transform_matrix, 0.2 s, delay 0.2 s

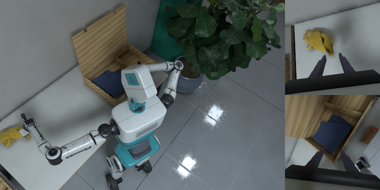R 426 -151 1050, 40 15 -91, -68 -61 -40, 70. L 432 647 903, 32 16 -94, 30 -95 -6, 54. Base. Camera -505 532 2528, 42 -40 -82, -54 -83 13
right matrix: 0.615 -0.682 0.396 0.426 -0.775 -0.614 0.148 -0.151 0.142 -0.398 -0.906 1.050; gripper: 0.070
left matrix: 0.901 0.296 0.317 0.432 0.257 -0.953 0.159 0.647 0.349 -0.062 -0.935 0.903; gripper: 0.054
base: 0.000 0.000 0.000

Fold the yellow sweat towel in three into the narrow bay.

right matrix: 0.615 -0.682 0.396 0.426 -0.776 -0.614 0.148 -0.151 0.142 -0.398 -0.906 1.050
left matrix: 0.848 0.376 0.375 0.437 0.344 -0.927 0.152 0.662 0.404 0.000 -0.915 0.863
